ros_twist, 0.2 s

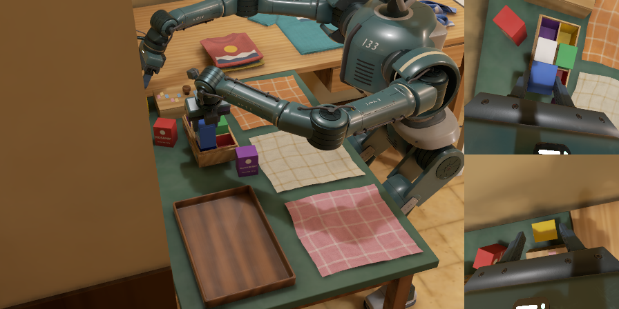R 702 -265 111, 47 0 -88, 3 -100 1, 69. L 564 12 118, 1 -42 -91, -100 -1 -1, 45. Base. Camera 834 1271 1062, -20 -75 -63, -96 29 -3

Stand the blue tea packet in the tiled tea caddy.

right_twist: {linear: {x: 0.000, y: 0.000, z: 0.000}, angular: {x: 0.00, y: 0.00, z: 0.00}}
right_gripper: {position: 0.069}
left_twist: {linear: {x: -0.002, y: 0.004, z: -0.011}, angular: {x: 0.00, y: 0.00, z: 0.00}}
left_gripper: {position: 0.043}
cmd_vel: {linear: {x: 0.000, y: 0.000}, angular: {z: 0.00}}
